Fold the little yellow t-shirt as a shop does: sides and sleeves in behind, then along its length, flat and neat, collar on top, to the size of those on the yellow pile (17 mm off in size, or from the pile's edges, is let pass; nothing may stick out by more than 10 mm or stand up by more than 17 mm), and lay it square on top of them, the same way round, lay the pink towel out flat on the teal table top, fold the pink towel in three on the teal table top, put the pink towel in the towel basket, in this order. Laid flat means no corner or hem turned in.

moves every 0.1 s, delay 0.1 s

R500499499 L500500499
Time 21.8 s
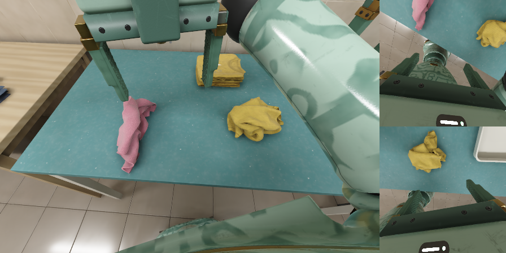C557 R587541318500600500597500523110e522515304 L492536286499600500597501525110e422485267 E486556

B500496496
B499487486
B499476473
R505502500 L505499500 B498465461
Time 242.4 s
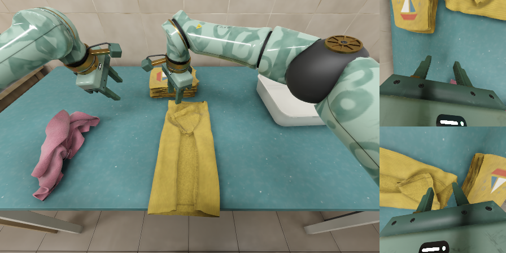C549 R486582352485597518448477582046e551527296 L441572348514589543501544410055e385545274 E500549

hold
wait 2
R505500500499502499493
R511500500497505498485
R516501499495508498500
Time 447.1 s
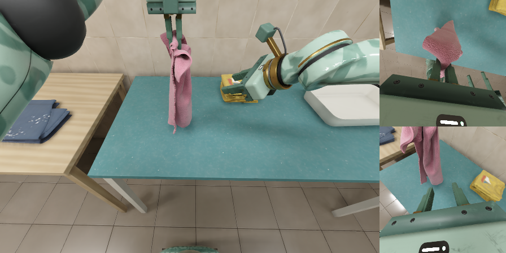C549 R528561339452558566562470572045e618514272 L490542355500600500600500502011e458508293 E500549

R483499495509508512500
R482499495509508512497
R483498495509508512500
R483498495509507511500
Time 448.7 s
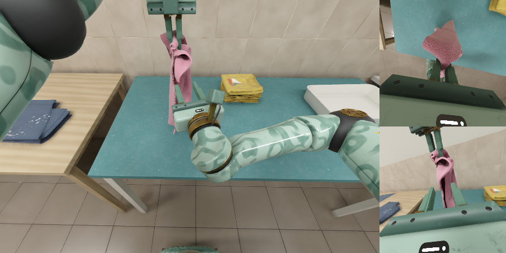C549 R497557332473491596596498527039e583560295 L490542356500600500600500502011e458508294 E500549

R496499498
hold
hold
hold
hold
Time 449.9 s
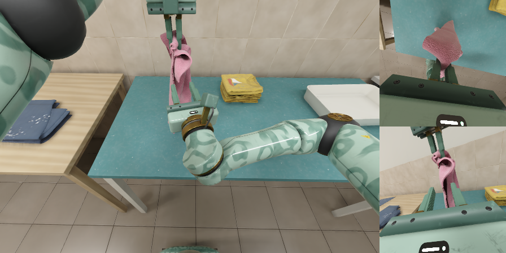C549 R495557332475488596597500525039e579563295 L490542356500600500600500502011e458508294 E500549

R496497510502500501500e498491504
R497497511502500501500
R496497512502500500500
R496496513502500500500
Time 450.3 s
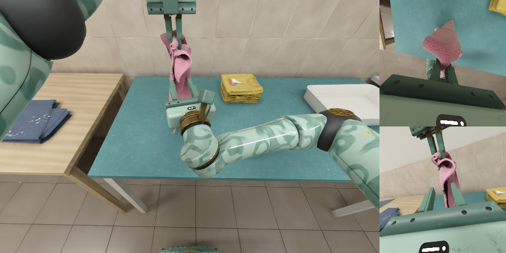C549 R494556336475486596597500525039e578560296 L490542356500600500600500502011e458508294 E500549

R496497513502500501500
R496497513502499501497
R496497511502499500500e497491503
R497497510502500500500e497491503
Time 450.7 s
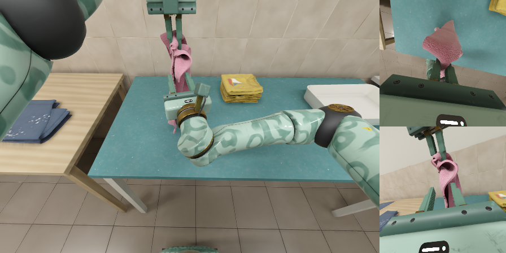C549 R492555342475483595597500526036e577558297 L490542356500600500600500502011e458508294 E500549

R498498507
R499498504
hold
hold
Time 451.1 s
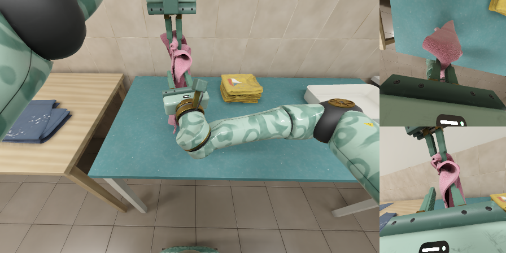C549 R491554345475481595597500525036e576555298 L490542356500600500600500502011e458508294 E500549

R500500499500500500496
hold
R500500499500500500493
hold
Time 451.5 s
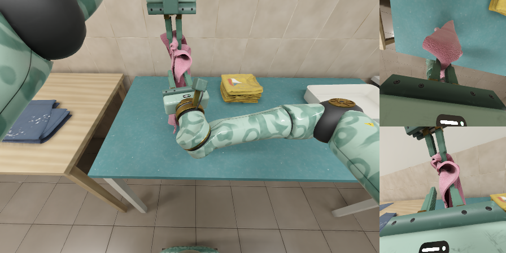C549 R491554346475481595597500525032e576555298 L490542356500600500600500502011e458508294 E500549

R500499499500500500492
hold
R500499499500500500493
hold
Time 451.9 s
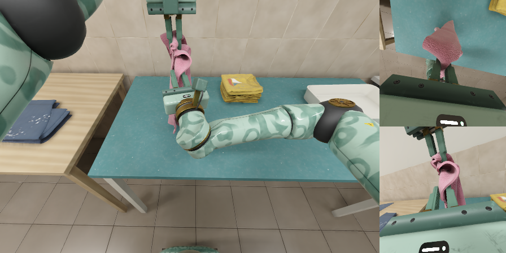C549 R491554345475481595597500525017e576555298 L490542356500600500600500502011e458508294 E500549

hold
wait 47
R500500500500500500495
R500500500500500500495
hold
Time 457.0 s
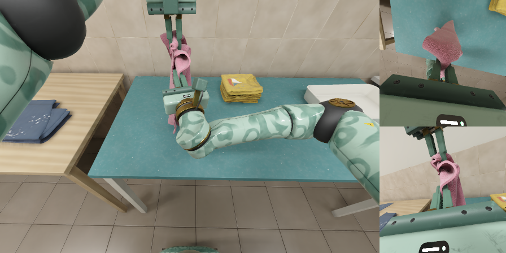C549 R491554346475481595597500525004e576556298 L490542356500600500600500502011e458508294 E500549

hold
hold
R500499499
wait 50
L500499499500500500510
L500499499500500500508
hold
hold
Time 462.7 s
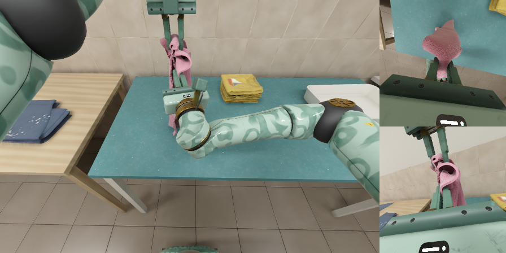C549 R491554346475481595597500526004e576555298 L490542355500600500600500502020e458508294 E500549

L500499500500500500497
hold
L500500499500500500526
hold
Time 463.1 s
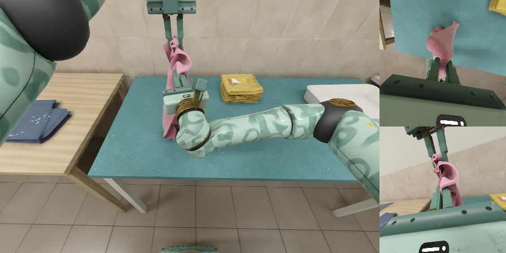C549 R491554346475481595597500525004e576555298 L490542356500600500600500502017e459508293 E500549

hold
hold
R500499499 L500499499500500500512
hold
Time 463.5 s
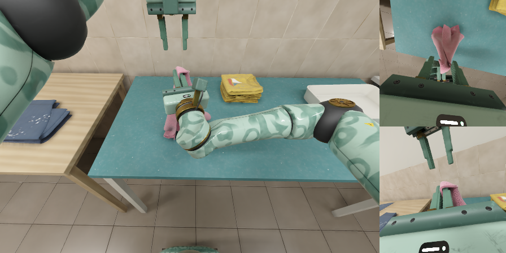C549 R491554346475481595597500526004e576555298 L489542356500600500600500502043e458508294 E500549

hold
hold
hold
L498498500
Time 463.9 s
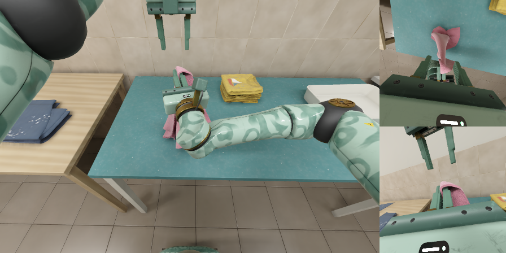C549 R491554345475481595597500526004e576556298 L489542355500600500600500502055e458508294 E500549

L495498499
L491499498501501499500e473500505
L485499497503502498500
L480498496504503498500
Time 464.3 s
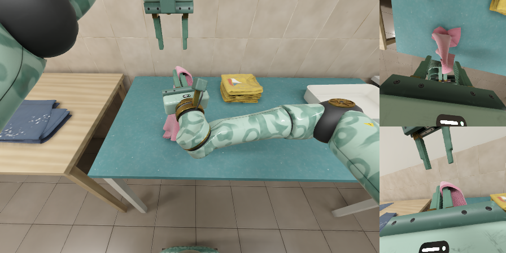C549 R491554345475481595597500526004e576556298 L487542355500600501600500501055e453508295 E500549

L477498495505504497497
R502498500500499498500 L475499494506504496500
R504496501498498496500 L474500493506505496500
R506494501497498494500 L475500493507506496500
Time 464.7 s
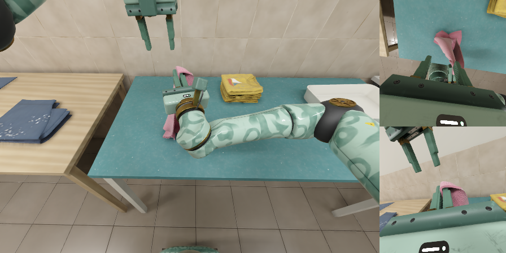C549 R491554346474482595597499526004e577555298 L478542354505600508600496496055e431507295 E500549

R508491501496497491500 L479500492507506496500
R510490502495496489500 L482500492507505496500
R512489502494496488500e521466497 L487500493507505496497
R513488503493495487500e521462495 L490501494507505496500
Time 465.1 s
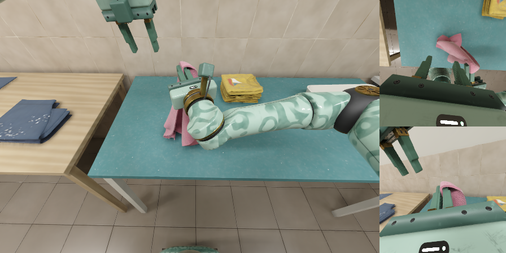C549 R494551346468491594594489531004e583546298 L469542351512598519599491487052e413510292 E500549

R513487502493495487500e520461493 L492502494507505496500
R513487502493495486500 L493503494507506496500
R512486501493495486500 L494502494507506496500
R512486500493495487500 L494504494508506495500
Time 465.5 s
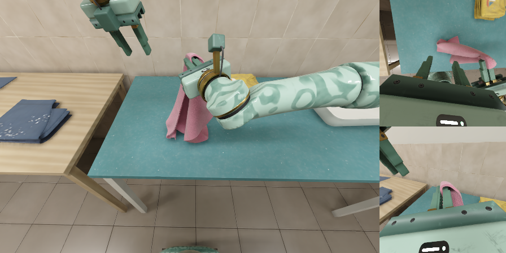C549 R500546348461507592588474539004e592530295 L465543348519594528597487477049e402515288 E500549

R512487500493495488500 L494505494508506495497
R511487500494496488500 L494506493508506495500
R511486500494496488500 L495506493508507495500
R511485499494496488500 L495506493509507495500
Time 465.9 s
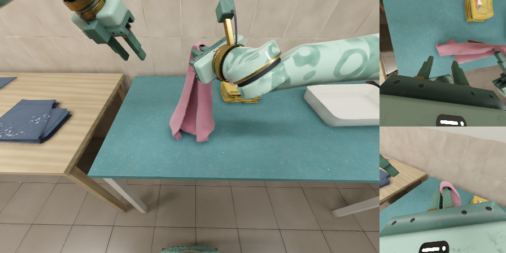C549 R505540348458523588579462548004e599517289 L462545346529588537593483467046e393522284 E500549

R511484499493496488500e506468483 L496506493509507495500
R512484499493495487500e503468482 L497507493509507495500
R512484499494495487500e502472483 L497507494509506495500
R512484500494496488500 L497507494508506495500
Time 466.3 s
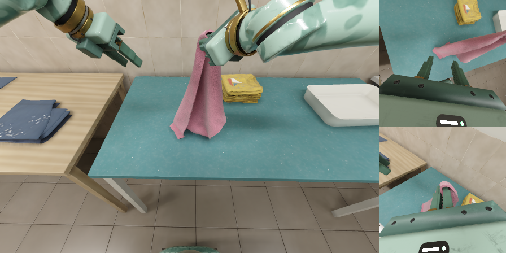C549 R510535348458539582568454557004e601504282 L461548343539580545587482455046e385531278 E500549

R511483500494496488500 L498506494508506495500
R511482499494496487500 L499507493508507496500
R510483499494496488500 L501507493509507496500
R510484499493495488500 L502507493509506495500
